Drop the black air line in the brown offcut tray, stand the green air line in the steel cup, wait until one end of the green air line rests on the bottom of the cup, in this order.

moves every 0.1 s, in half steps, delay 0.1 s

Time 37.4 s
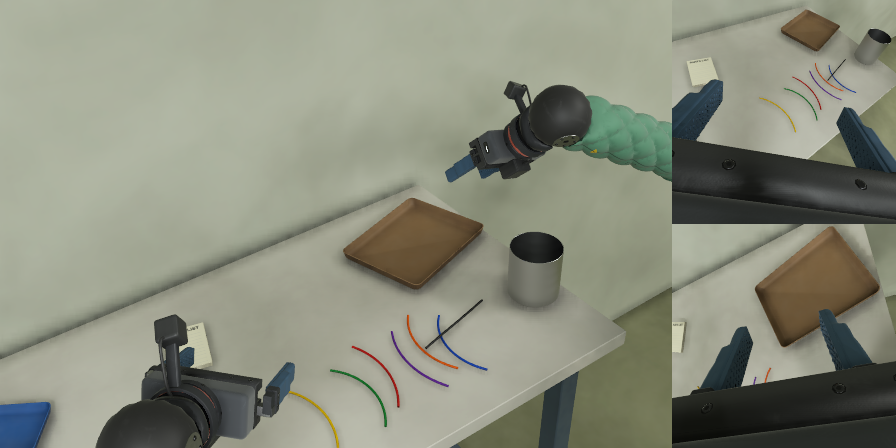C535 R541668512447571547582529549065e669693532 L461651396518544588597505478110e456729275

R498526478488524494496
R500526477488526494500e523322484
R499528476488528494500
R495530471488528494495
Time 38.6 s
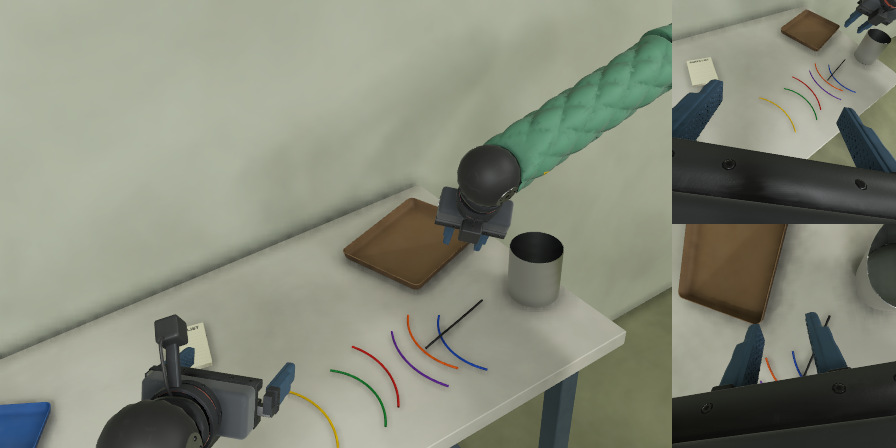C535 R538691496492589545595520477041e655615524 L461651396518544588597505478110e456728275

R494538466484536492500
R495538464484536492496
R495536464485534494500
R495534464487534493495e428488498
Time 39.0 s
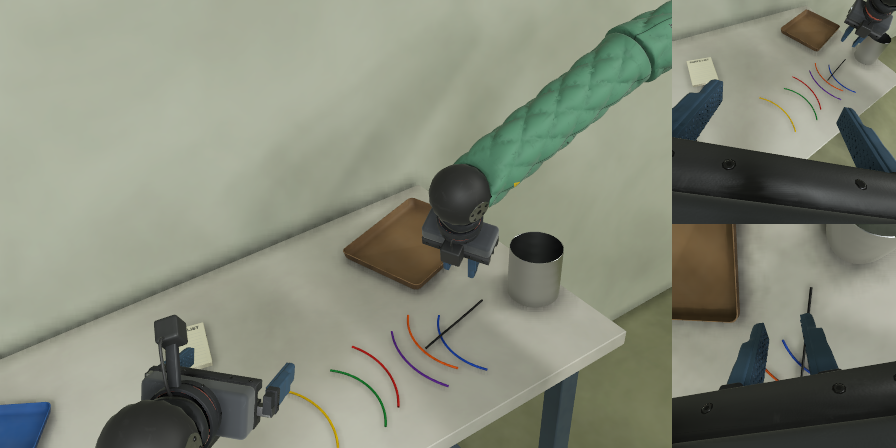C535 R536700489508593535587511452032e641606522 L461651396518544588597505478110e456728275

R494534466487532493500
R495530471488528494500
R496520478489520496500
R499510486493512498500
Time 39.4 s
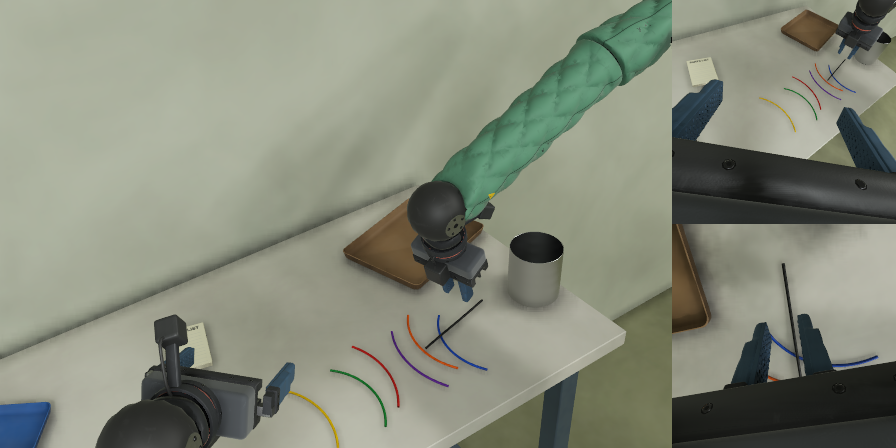C535 R535707483519595524575502434027e630604521 L461651396518544588597505478110e455728275

R501502492
hold
hold
hold
hold
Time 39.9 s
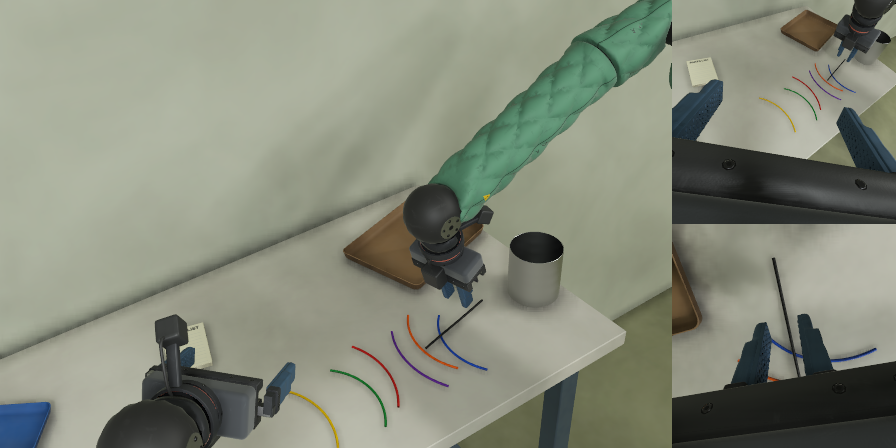C535 R534708482520596521572500431027e628604521 L461651396518544588597505478110e455728275

hold
R502494496
hold
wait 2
R503506500
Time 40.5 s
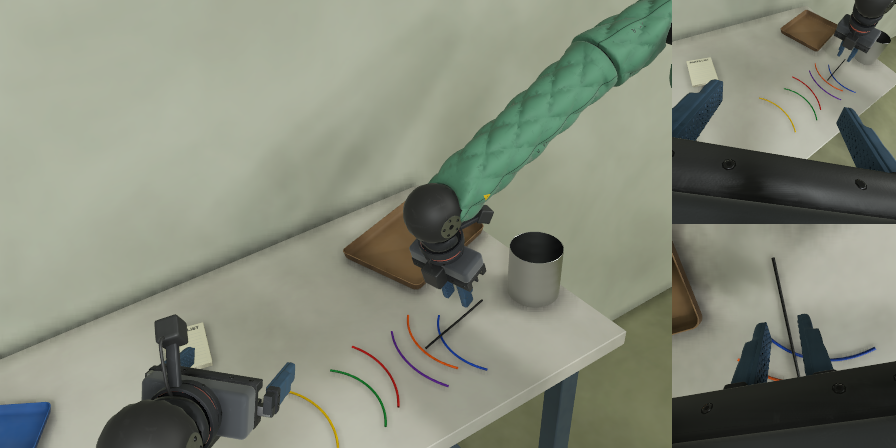C535 R535708482520596521572500431027e628604521 L461651396518544588597505478110e455728275

R506518501
R507534502
R505544504
R505542504
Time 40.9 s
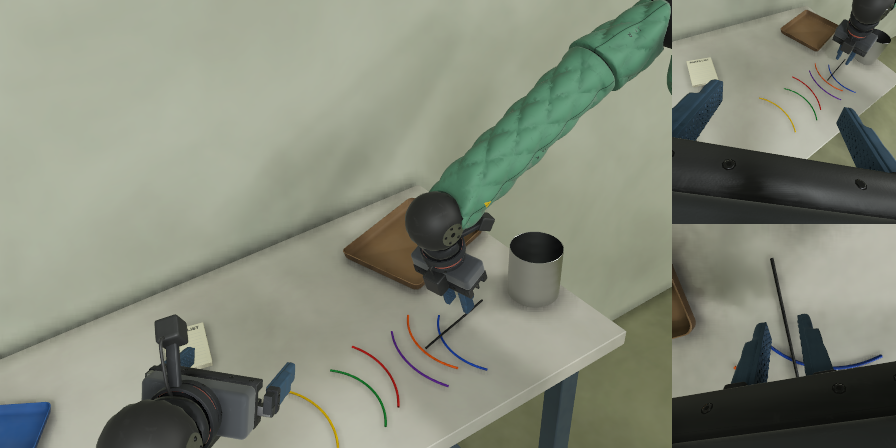C535 R535713482520596521572500431027e627606522 L461651396518544588597505478110e455728275

R504532502e475518510
R506522501
R504518499
R504512499
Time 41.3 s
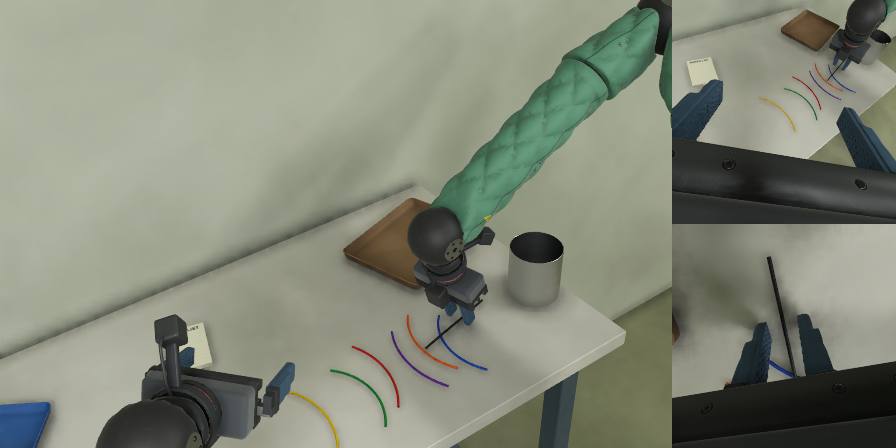C535 R536720483520596521572500431027e624609524 L461651396518544588597505478110e455728275

R502506499
R502504499500500500473
hold
hold
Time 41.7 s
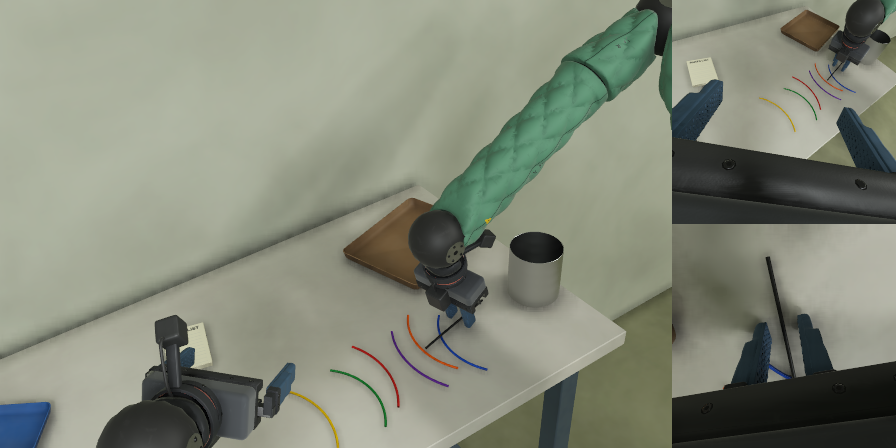C535 R536721483520596521573500431022e624609524 L461651396518544588597505478110e456728275

hold
R502502499
R502492499
R502480499
R503458498
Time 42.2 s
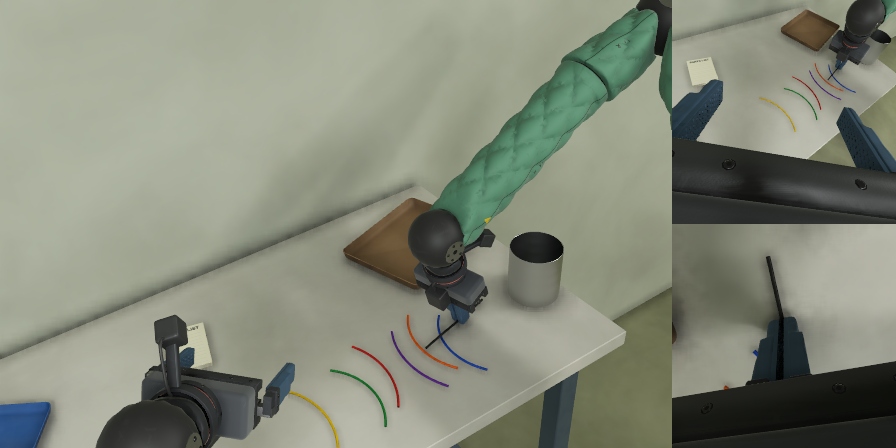C535 R536720483520596521573500431003e624609524 L461651396518544588597505478110e456728275

R502444496
R502448496
R500466497
R502482499
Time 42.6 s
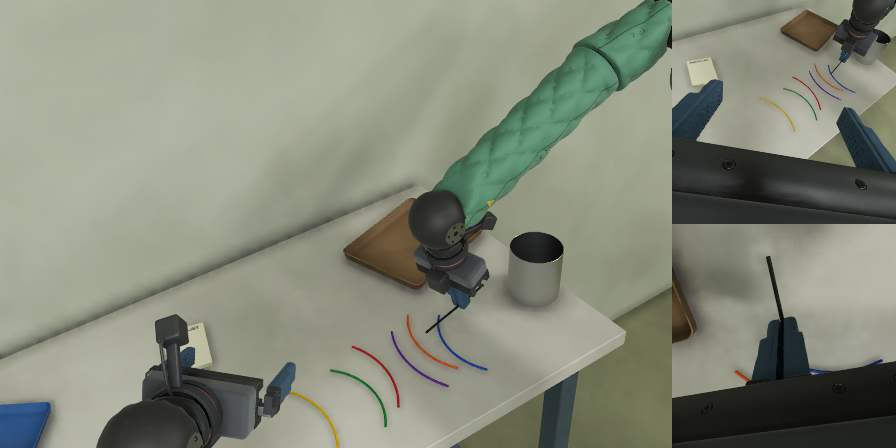C535 R536711483520596521573500431003e628606522 L461651396518544588597505478110e455728275

Re488502501
hold
hold
R496496508500496500500
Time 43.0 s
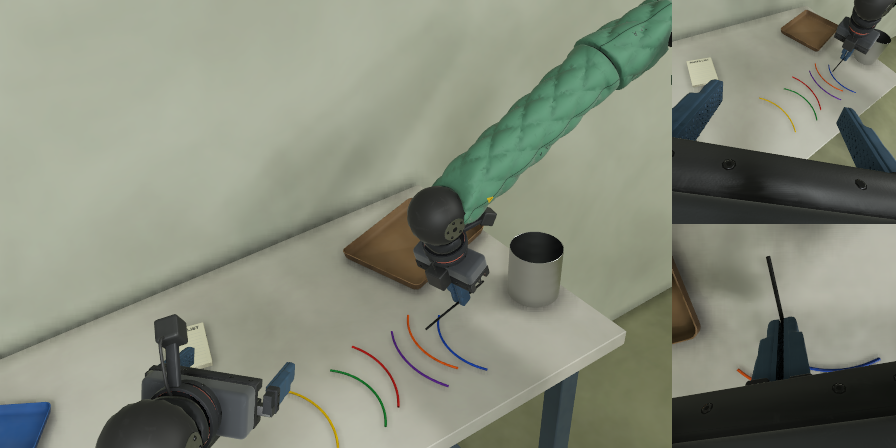C535 R536710483520596521572500431003e629606522 L461651396518544588597505478110e456728275

R493496523500490500500
R487496545500478500500
R482496565501470502500
R478498576501464502500e514530515
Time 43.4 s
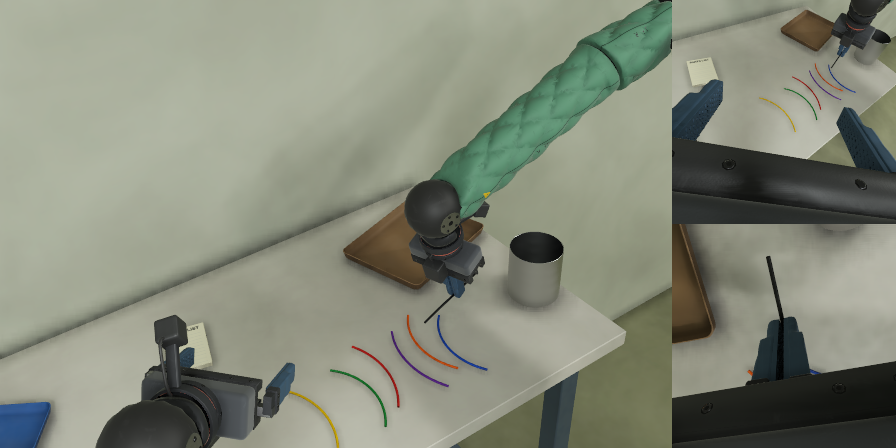C535 R534710490518596523580499439003e631608523 L461651396518544588597505478110e456728275

R476496580503464500500e509532515
R474496578503462500500
R474496578503462500500
R476496580501462502500
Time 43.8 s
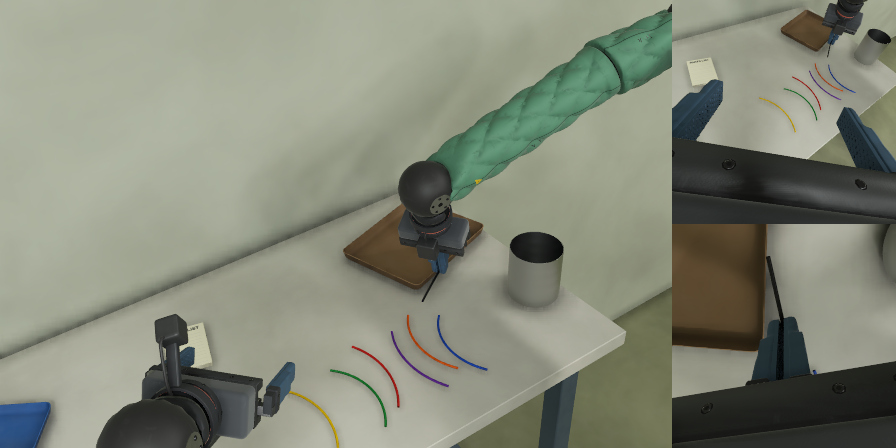C535 R529710507511596527593500462003e636615527 L461651396518544588597505478110e456728275

R477496578500462500500
R477496578500462500500
R474496578503462500500
R476498574503464500500
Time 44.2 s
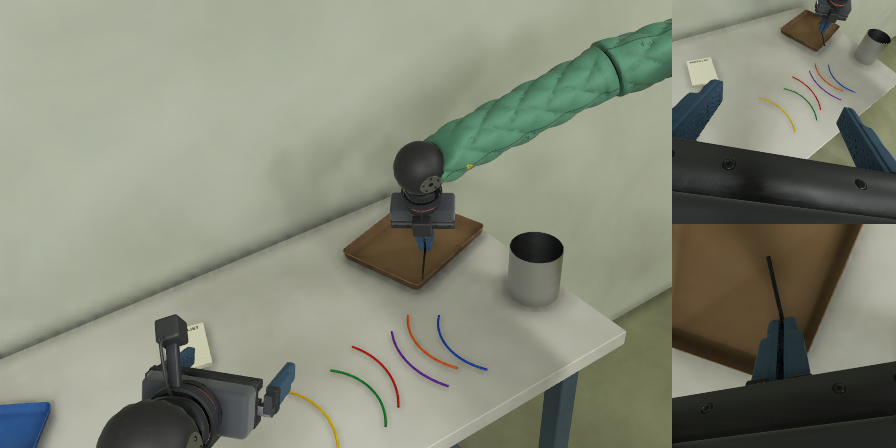C535 R523710524504596529599499489003e641620529 L461651396518544588597505478110e456728275

R479504567503466500500e496526511
R483514553501476502500
R489522541501486502500
R492524526501494502500
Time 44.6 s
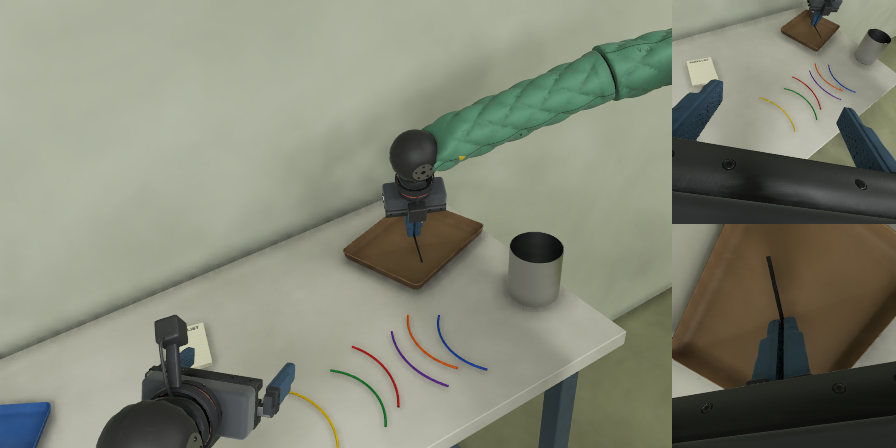C535 R519713537498596529600500509003e643626531 L461651396518544588597505478110e456728275

R495528516
R497522510
R499512506
hold
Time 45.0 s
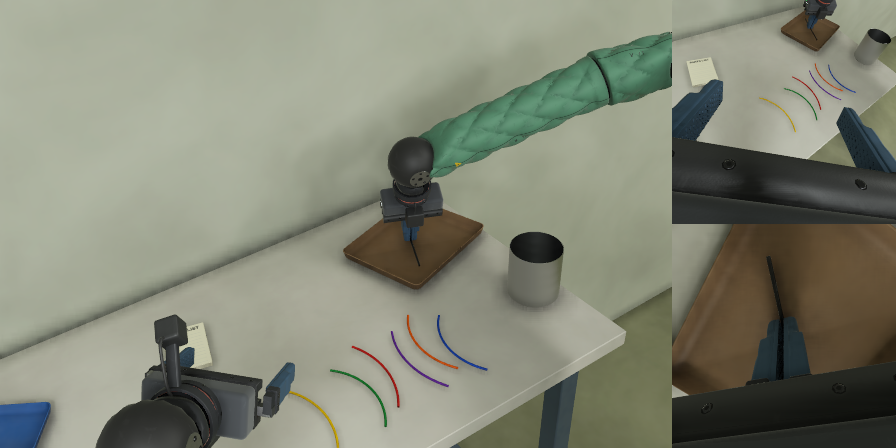C535 R518718541497595530599500511003e641628532 L461651396518544588597505478110e456728275

R503498498
hold
hold
R500496497500500500523
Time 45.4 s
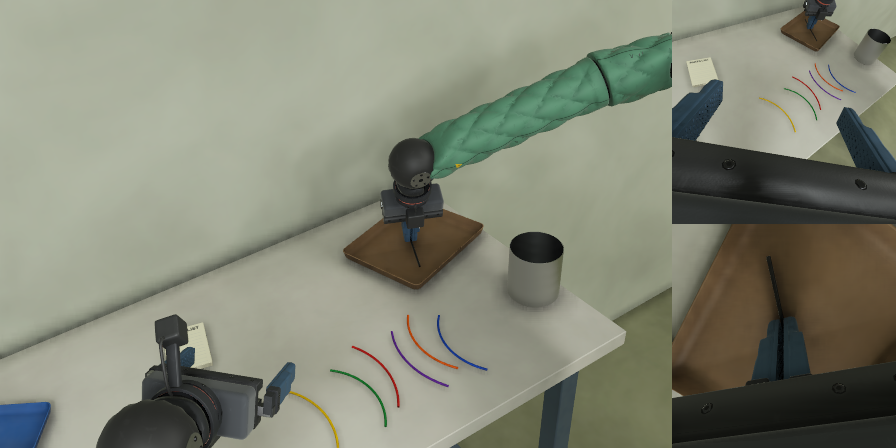C535 R518719541497595530599500511003e641628532 L461651396518544588597505478110e456728275

hold
hold
hold
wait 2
R500480497500496500500
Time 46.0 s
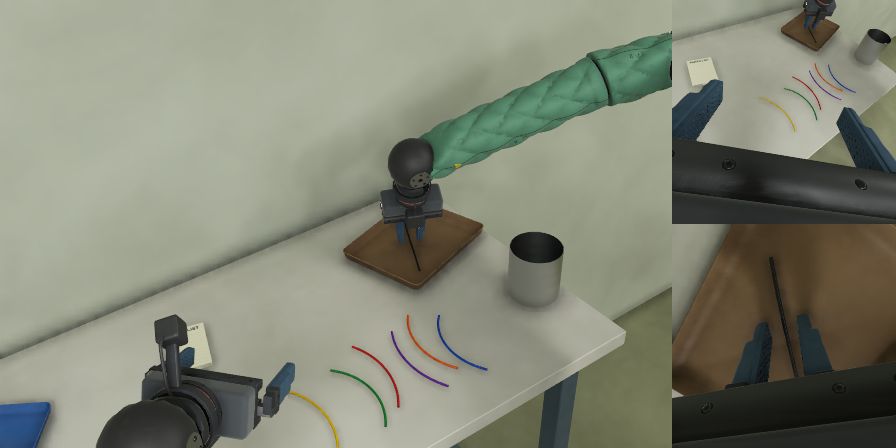C535 R518719541497595530599500511026e641628532 L461651396518544588597505478110e456728275

R498462494500488500500
R493438478500478500500
R484428457501470502500
R471438426501464502500e477470490
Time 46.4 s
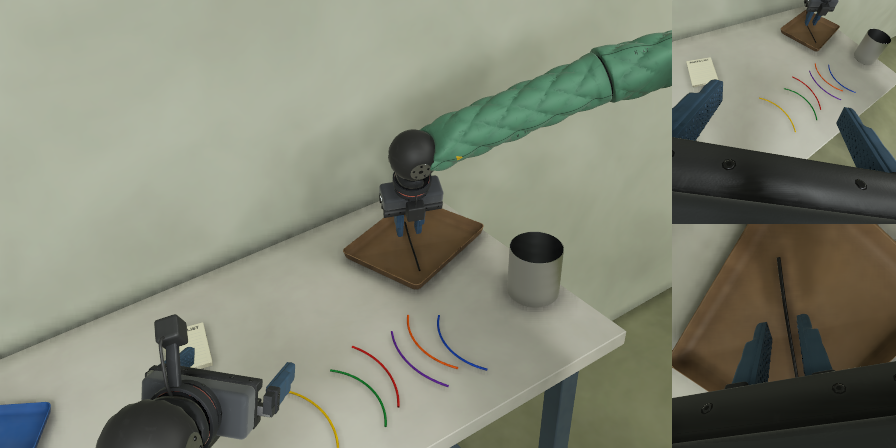C535 R517713540494596529598500519026e643627531 L461651396518544588597505478110e456728275

R461460404503462500500e454464490
R457478392502464499500e441460490
R455480390500466500500e436458486
R456482388498466501500e433460486
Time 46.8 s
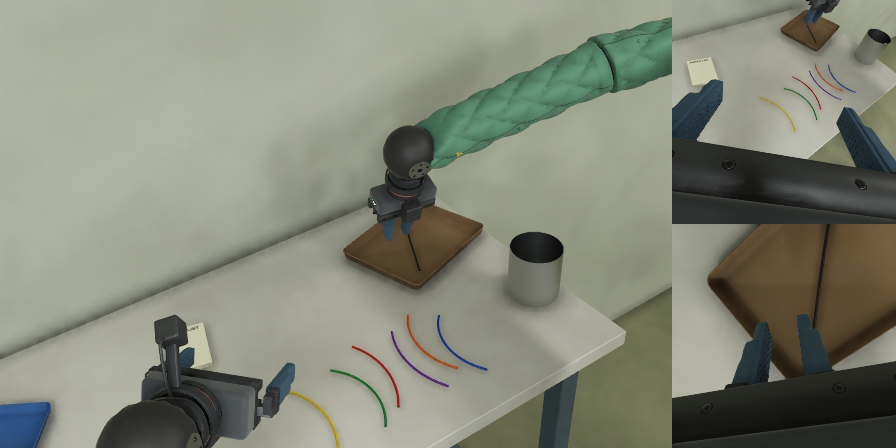C535 R510703522487595528590500543026e638620529 L461651396518544588597505478110e456728275

R456482385500464503500e431460483
R459482388501466502500e427460481
R457482386500466500500e423462479
R455486386498464501500
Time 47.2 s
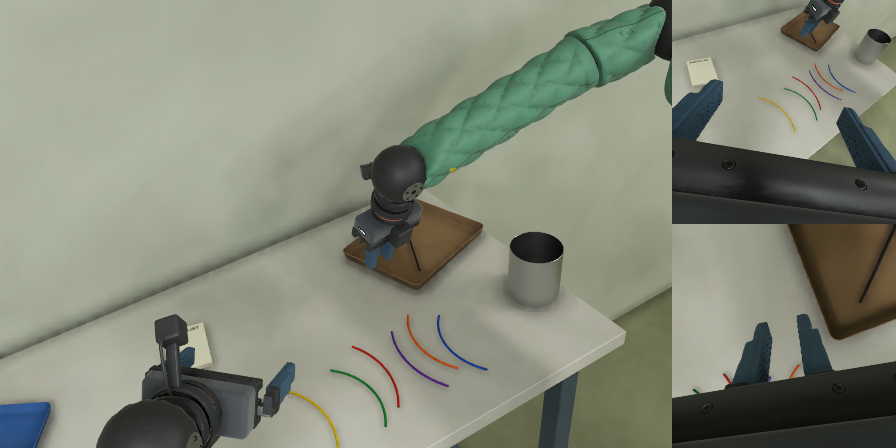C535 R501700499480595525577500564026e627611525 L461651396518544588597505478110e456728275

R455494386498464501500
R457506389498464501500
R458518391501464502500e406486477
R462530398501466502500
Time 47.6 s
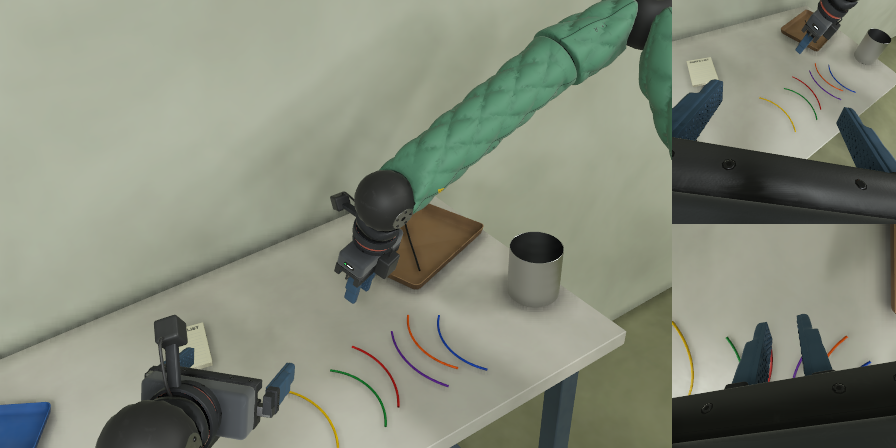C535 R491700476474595519558500581026e612603520 L461651396518544588597505478110e455728275

R465534413498470501500
R475530436498476501500
R488520461498486501500
R495508481
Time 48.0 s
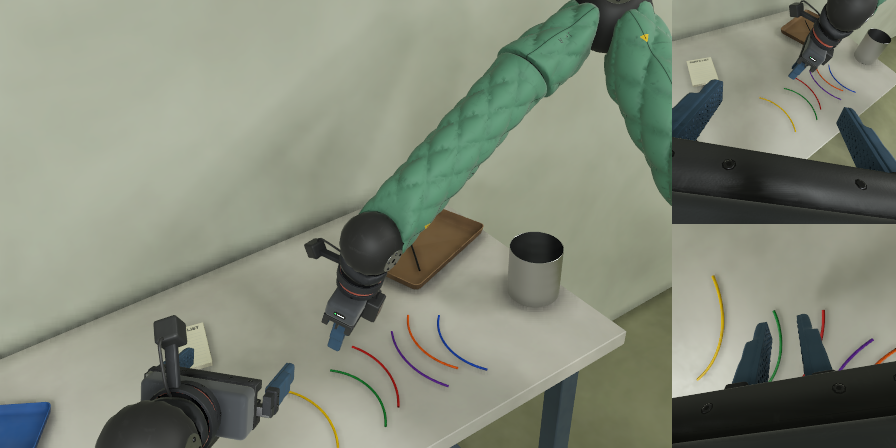C535 R484707458471595513539499592026e596601515 L461651396518544588597505478110e455728275

hold
hold
hold
hold
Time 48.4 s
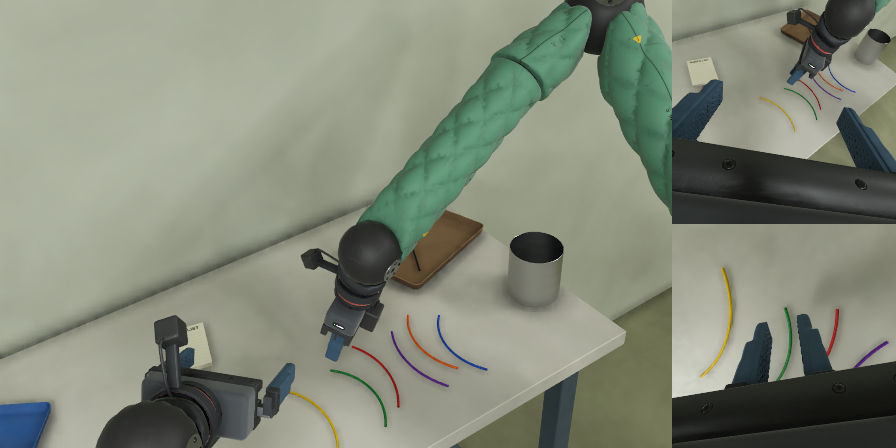C535 R483708456470595512537500593026e594602515 L461651396518544588597505478110e455728275

R500506500
R498516501
R497534502501498502500e471522505
R497542502e466526506
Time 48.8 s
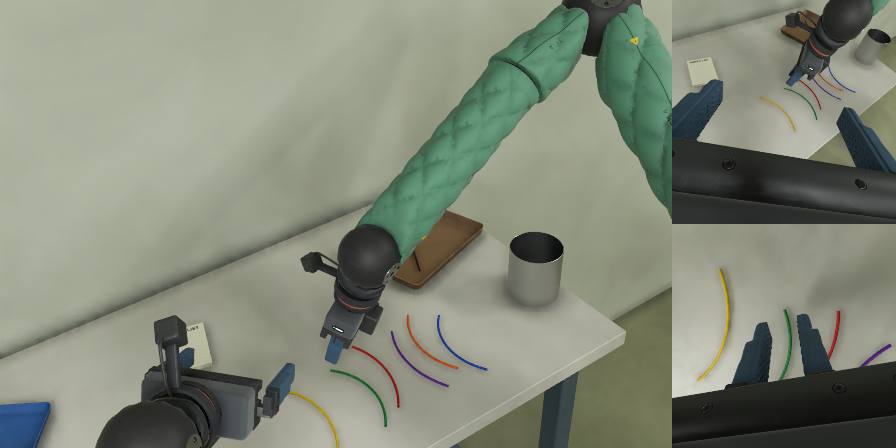C535 R482711456470595512537500593026e593602515 L461651396518544588597505478110e455728275

R497542502e465524504
R497532502e470516500
R498522501e476516501
R499516498e477516500
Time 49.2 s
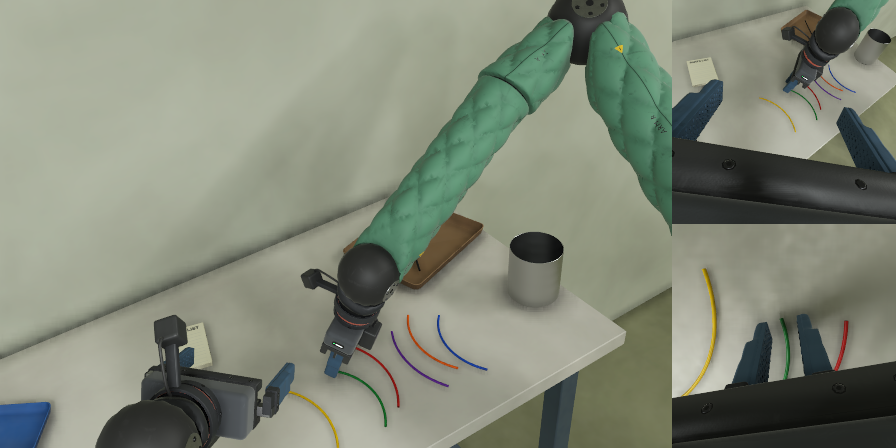C535 R481719457469594512536500593026e589606516 L461651396518544588597505478110e455728275

R499510498
R500506500
R500504500500500500474
hold
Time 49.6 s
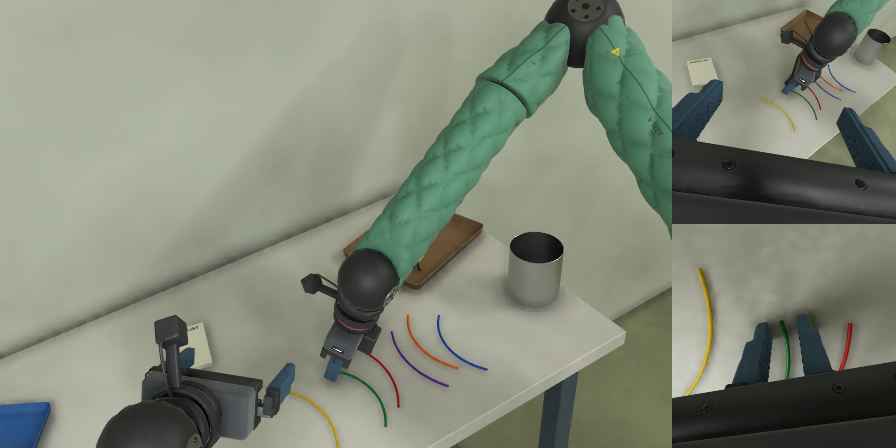C535 R481721457469594512536500593026e587607516 L461651396518544588597505478110e455728275

hold
hold
R502502499
R500494497
R500480497
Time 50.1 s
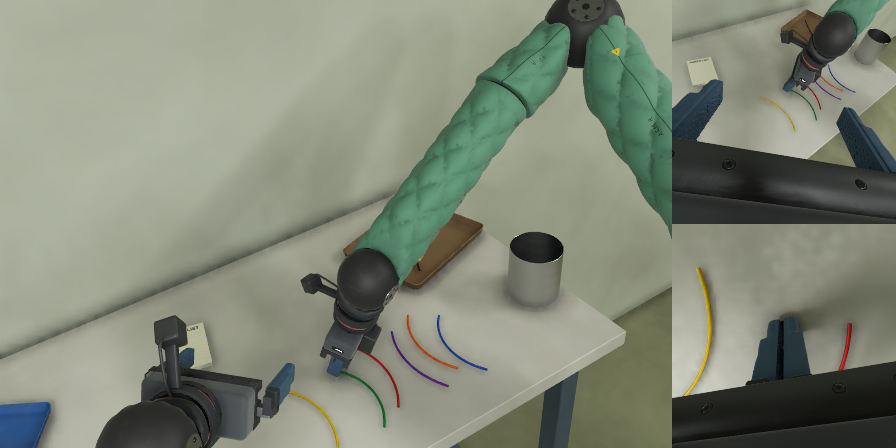C535 R481721457470595512536500593003e587607516 L461651396518544588597505478110e455728275

R502456499
R503436500
R503424498
R502422499e516484495
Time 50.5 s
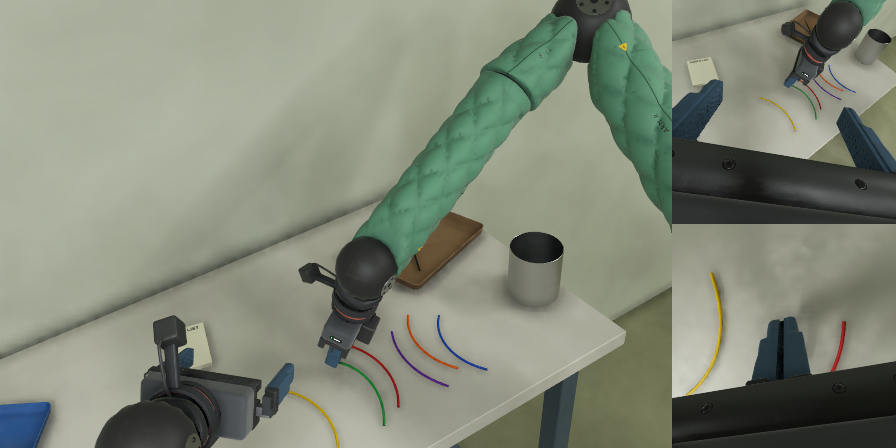C535 R481714457469594512536500593003e591604515 L461651396518544588597505478110e455728275

R500426497e515486496
R500434500e512488496
R502450499e505492496
R502466499
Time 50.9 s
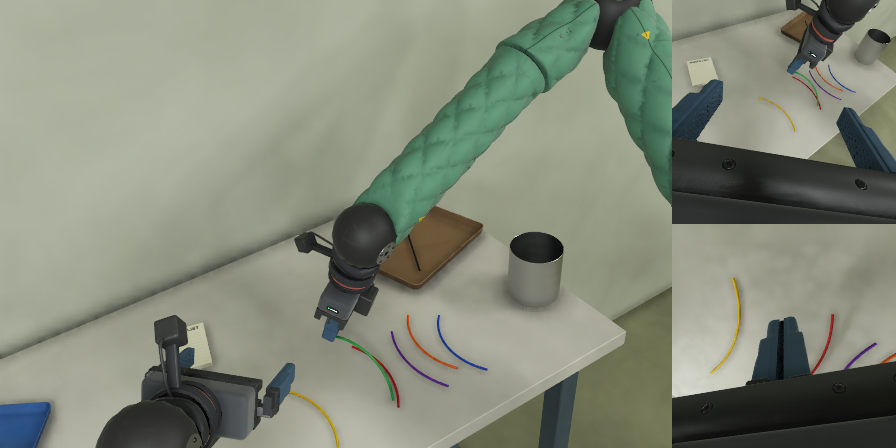C535 R481699457469594512536500593003e597600514 L461651396518544588597505478110e455728275

R502484499
hold
hold
hold
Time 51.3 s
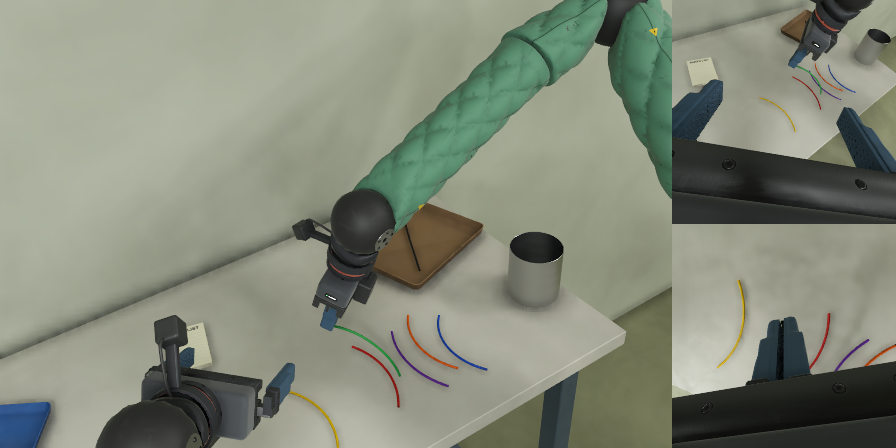C535 R481695457469594512536500593003e598599514 L461651396518544588597505478110e455728275

hold
R511488504501500502500
R524476512501498504500
R544458524499496508500
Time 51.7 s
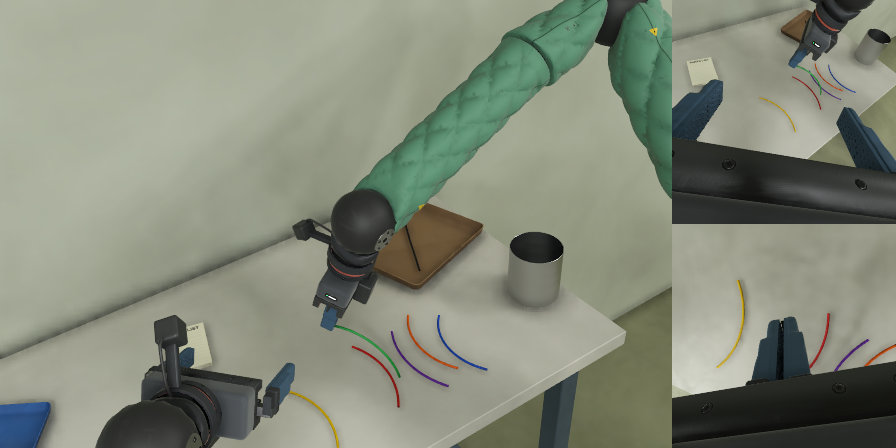C535 R482695458469594512536500593003e599599514 L461651396518544588597505478110e455728275

R560446535497494510500
R572438543497494512500e614550543
R575436548497494512500 L503498500
R575442548497492512500
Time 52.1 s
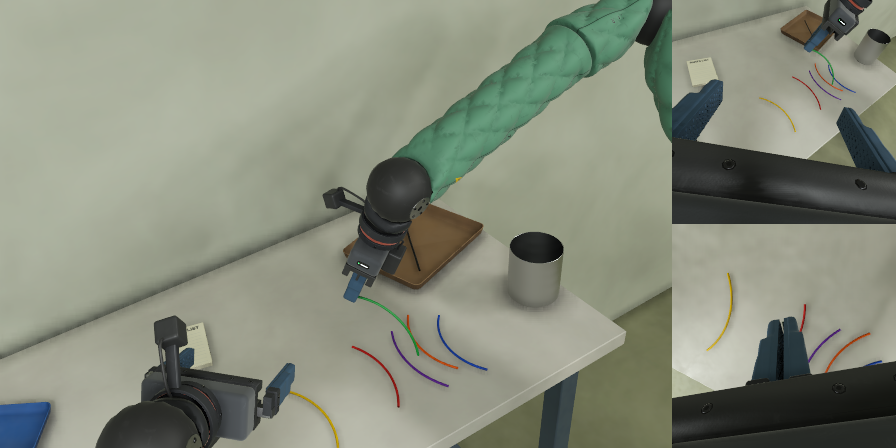C535 R493685464462592510533504595003e620604521 L461651396518544588597505478110e455728275

R576444545497492512500
R580448547498492514500
R582452547498494514500
R582456550497494512500e600630524
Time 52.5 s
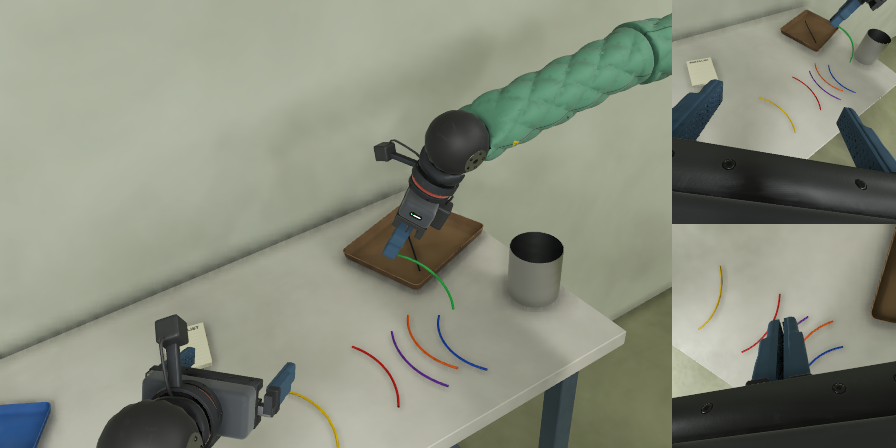C535 R509674475452588505526509596003e648622528 L461651396518544588597505478110e455728275

R582460550497492512500e589648520
R583464552497492512500 L499498496
R584470549499494511500
R585474551499494511500
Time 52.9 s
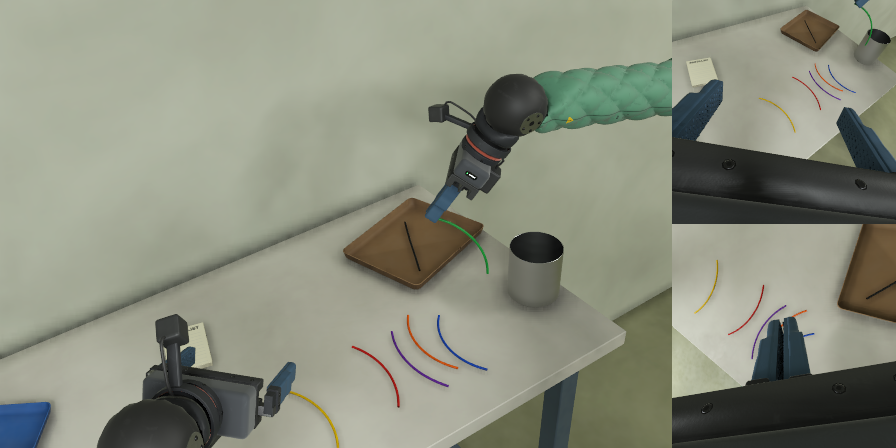C535 R526666485444583500520514597003e669654532 L461651396518544588597505478110e456728275

R586476552500494513500 L500498497
R582480550499494511500
R576484545499494511500e522626476
R559488533499496508500e514588479
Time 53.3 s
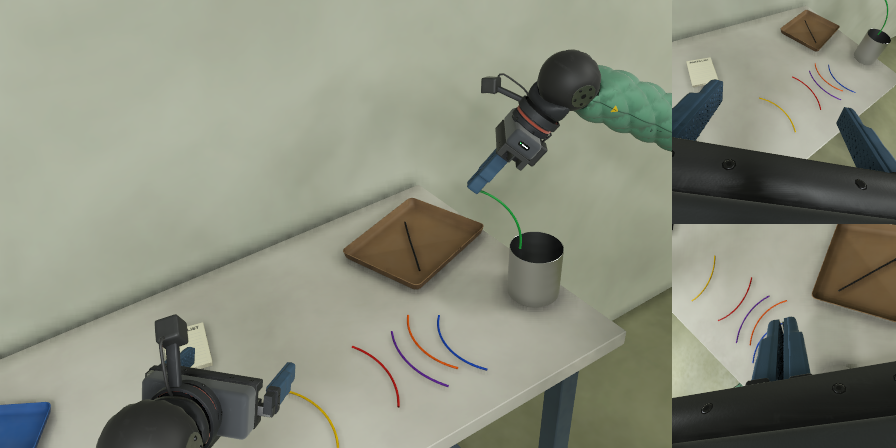C535 R543662496436577496514516598003e677690530 L461651396518544588597505478110e456729275

R539492521498498504500
R519492508
hold
R502496499
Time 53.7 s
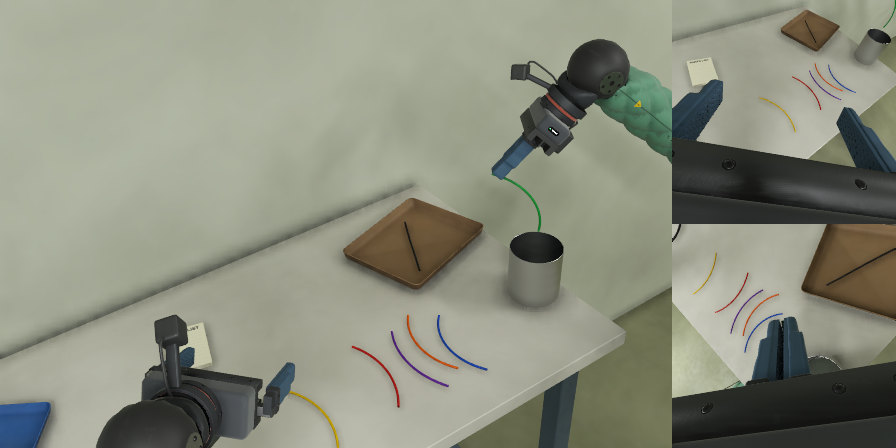C535 R552660502433574493511519598003e679704527 L461651396518544588597505478110e456729275

hold
hold
R500504497
R501514494
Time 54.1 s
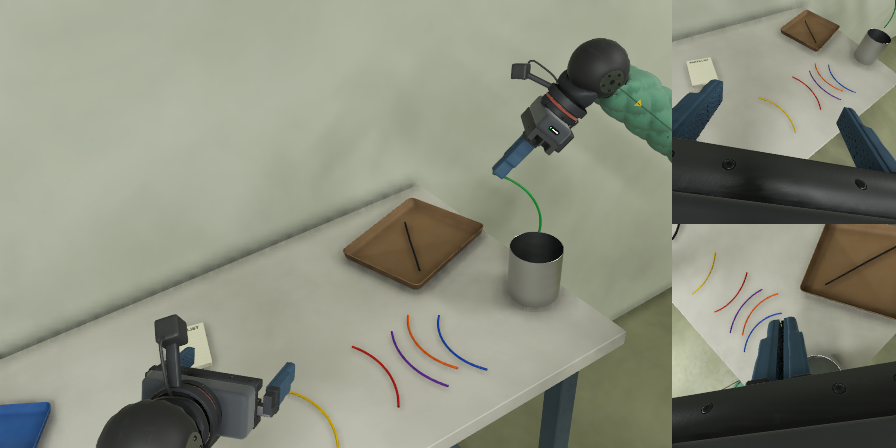C535 R552660502433574494511518598003e679704527 L461651396518544588597505478110e456729275

R501532494
R501548494
R502558496
R505566496
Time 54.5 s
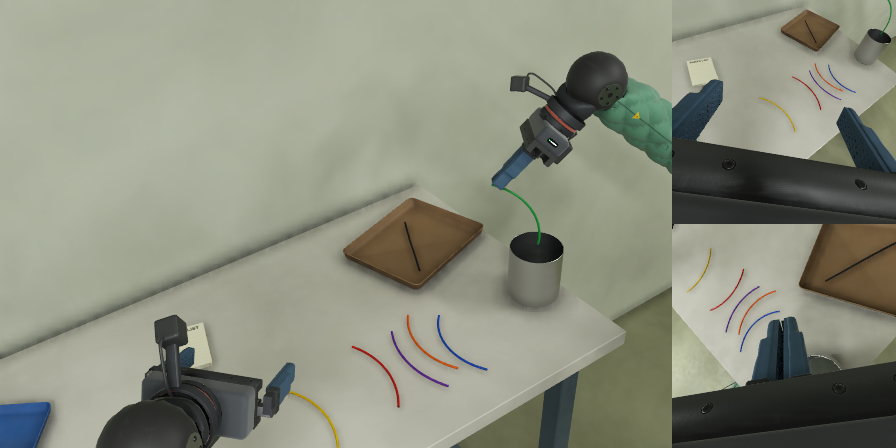C535 R552667502433574494511518598003e680710525 L461651396518544588597505478110e456729275

R503566498
R503564498
R503552498e516540475
R503540498e512530480
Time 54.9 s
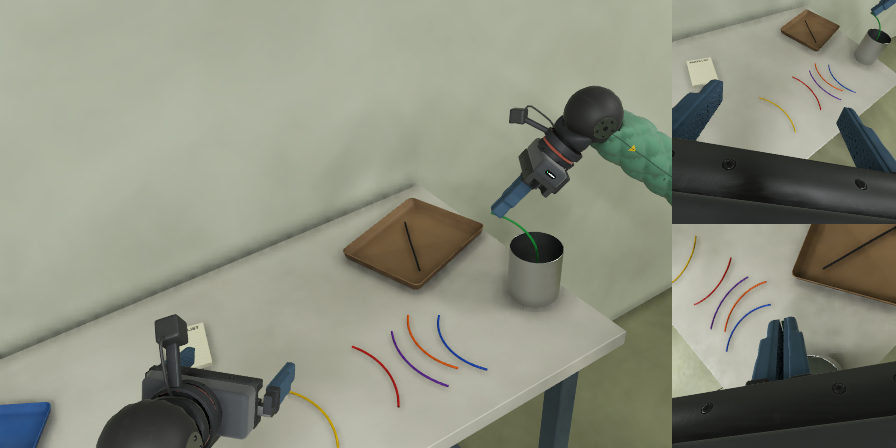C535 R552681501433574494511518598003e682723519 L461651396518544588597505478110e456729275

R503528498e512520486
R503522498
R502514496
R500508497
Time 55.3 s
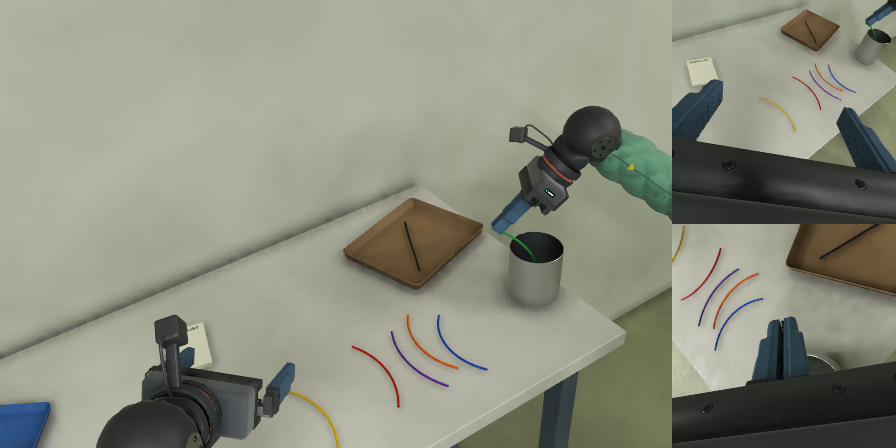C535 R553688502433574494511518598003e684729515 L461651396518544588597505478110e456729275

hold
hold
hold
hold
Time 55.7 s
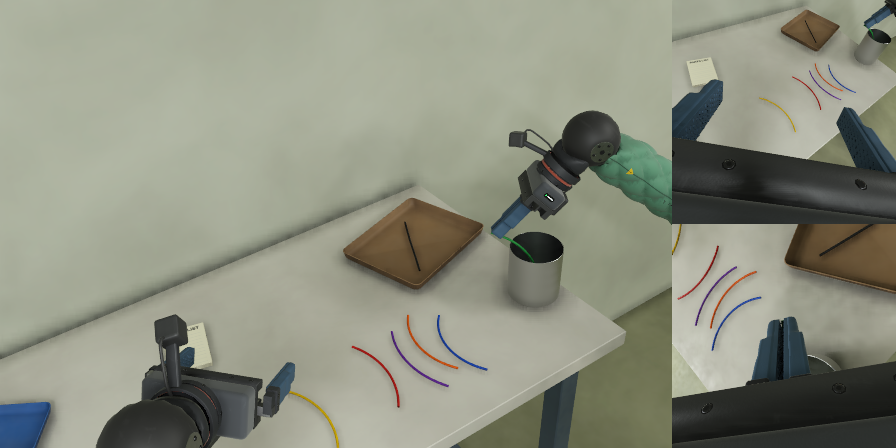C535 R553690502433574494511518598003e685730514 L461651396518544588597505478110e456729275

R502496496501500502532
hold
hold
hold
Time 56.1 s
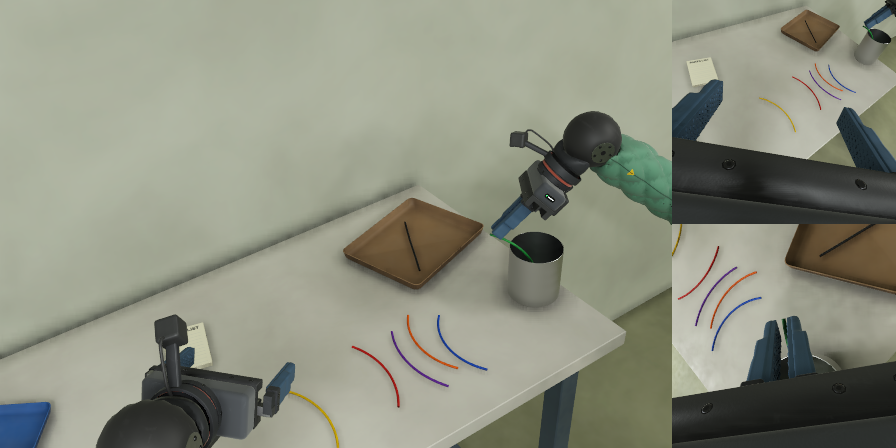C535 R553690501433574494511518598019e685730514 L461651396518544588597505478110e456729275

hold
hold
R502492499500500500505
R506480498
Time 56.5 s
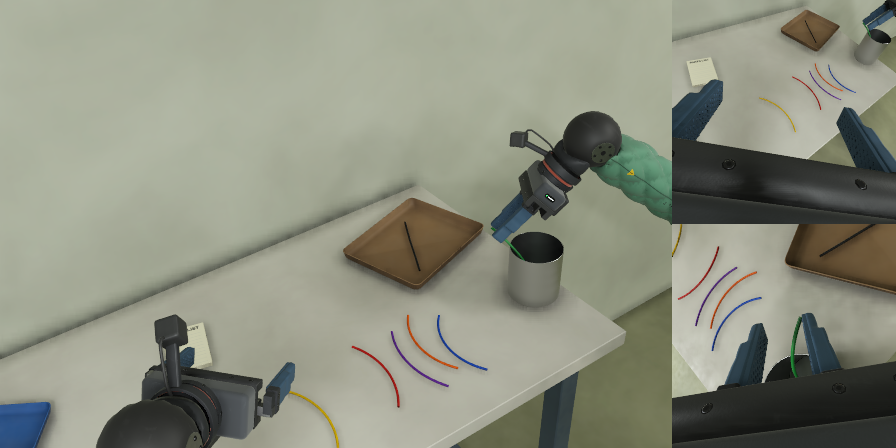C535 R553690501433574494511518598035e685730514 L461651396518544588597505478110e456729275

R510462497500500500514
R516442498
R520424497502500499506
R525414496
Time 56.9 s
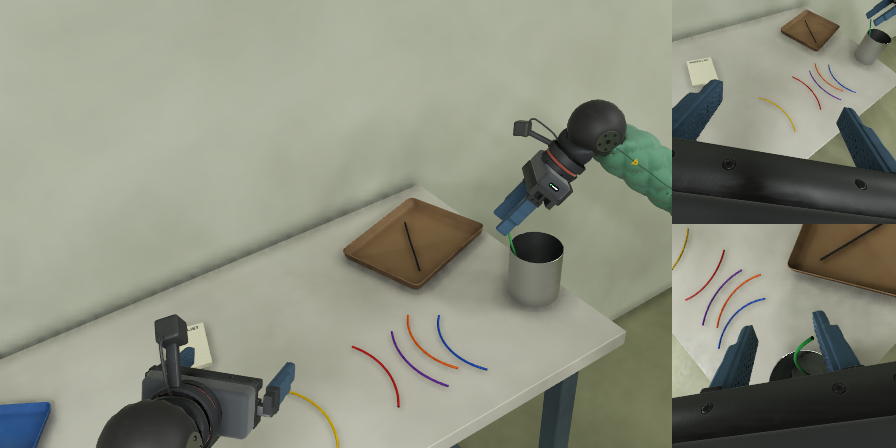C535 R554683502433574494511518598054e683727516 L461651396518544588597505478110e456729275

R529408492
R531410488
R529416488e496440524
R521440491
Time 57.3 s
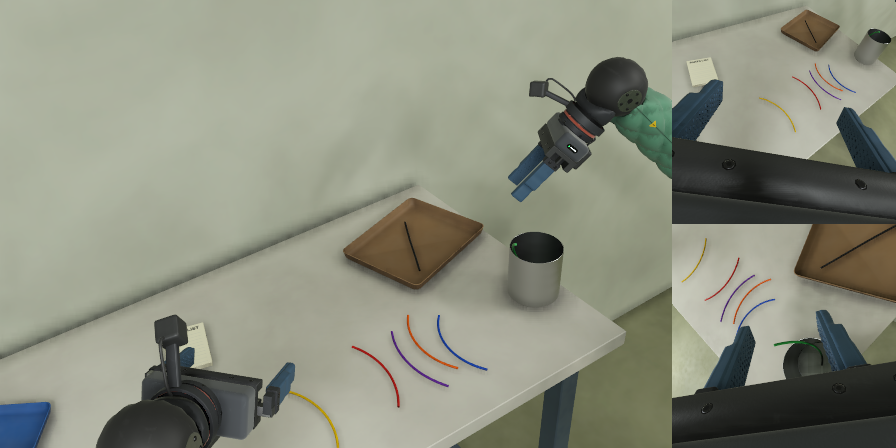C535 R560665501433574494511518598060e680716522 L461651396518544588597505478110e456729275

R512466493
R506484495
hold
hold
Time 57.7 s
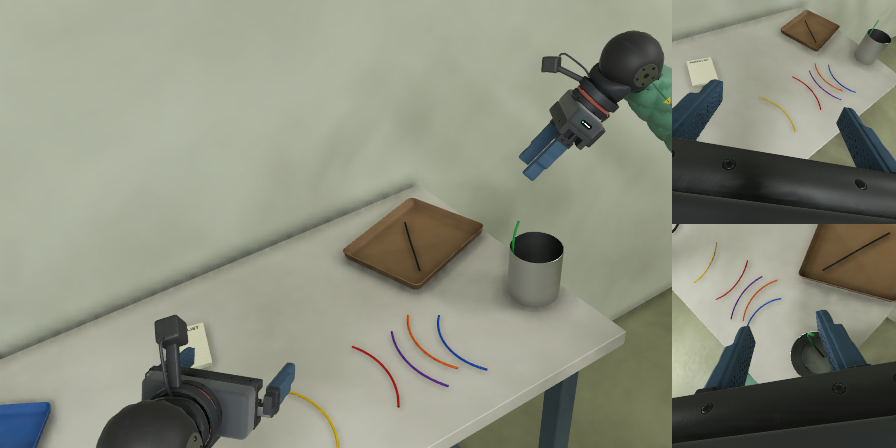C535 R563657500433574494511518598060e680710525 L461651396518544588597505478110e456729275

hold
hold
hold
hold
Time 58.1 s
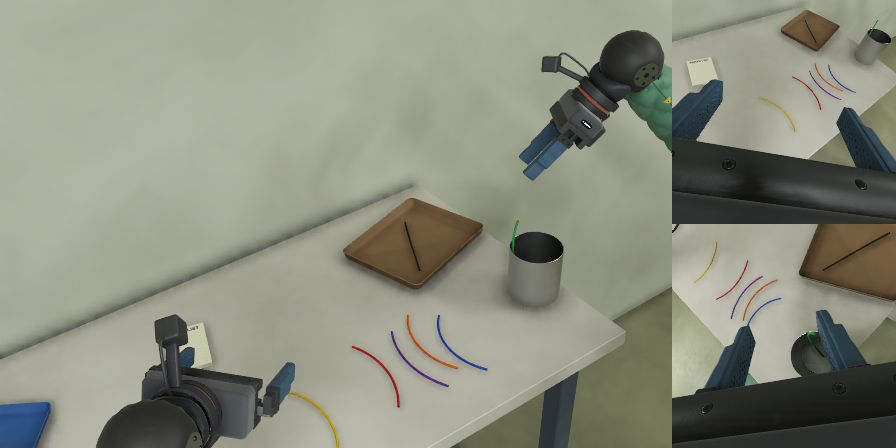C535 R563657500433574494511518598060e680710525 L461651396518544588597505478110e456729275

hold
hold
hold
hold
